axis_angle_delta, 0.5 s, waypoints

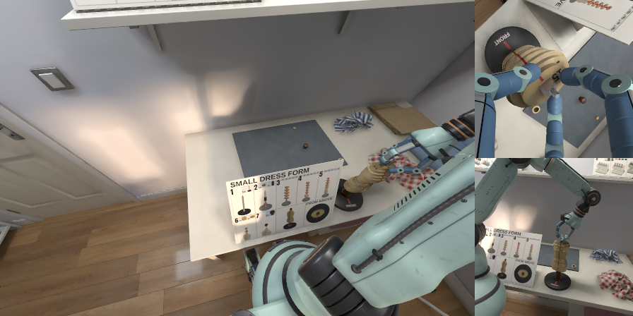R 208 -356 282, 5 47 -88, 93 31 21, 28, tips 0 -24 147, 14 8 144, -21 13 148. Base. Camera 42 194 725, 55 -13 -82, -22 -97 0

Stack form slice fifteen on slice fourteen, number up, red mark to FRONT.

position: 0.0 0.0 -0.1; rotation: -0.85 0.23 -0.47 0.1; gripper: 4.5; thumb: 0.0 -1.1 -0.1; index: 1.1 0.7 0.1; middle: -0.8 0.4 -0.1
base: 0.0 0.0 0.0
